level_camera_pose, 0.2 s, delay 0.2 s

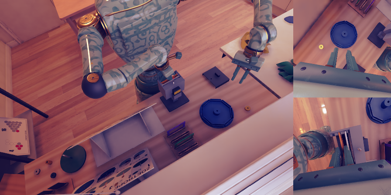R 2 697 525, 21 97 10, 47 -1 -88, 13. L 317 675 455, -26 91 -34, -79 0 61, 25. Base. Camera 1609, -15 85 50, 99 17 0
R500674381521597510547499412013 L579669364474591466421500561025 B500500500

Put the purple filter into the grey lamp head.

R500669380521597511547499412018 L564672355475592471426501568024
